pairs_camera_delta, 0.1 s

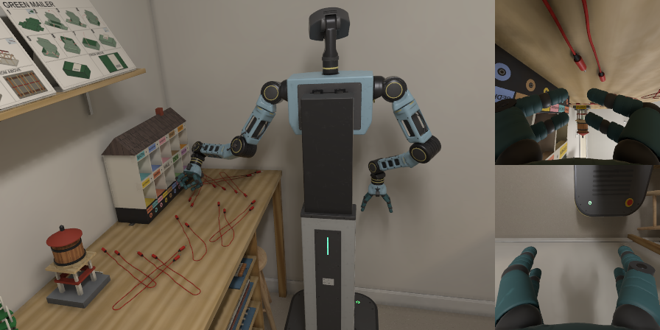R 632 209 1944, 9 93 36, -96 -2 27, 112, tips 19 -66 131, 19 66 131, -19 66 131, -19 -66 131. L -295 123 1906, -28 90 -33, 88 10 -46, 21, tips 19 19 109, 19 -19 109, -19 -19 109, -19 18 109. Base. Camera 1681, -8 -93 -36

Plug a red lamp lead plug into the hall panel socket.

R: position x=+0 y=+0 z=+0 rotation rx=+0.0 ry=+0.0 rz=+0.0 middle middle_x=+0 middle_y=+0 middle_z=+0 ring ring_x=+0 ring_y=+0 ring_z=+0 | L: position x=+3 y=+26 z=+12 grip=+1 thumb thumb_x=+0 thumb_y=+0 thumb_z=+0 index index_x=+0 index_y=+0 index_z=+0 middle middle_x=+0 middle_y=+0 middle_z=+0 ring ring_x=+0 ring_y=+0 ring_z=+0 | base forward=+0 left=+0 turn_left=+0.0
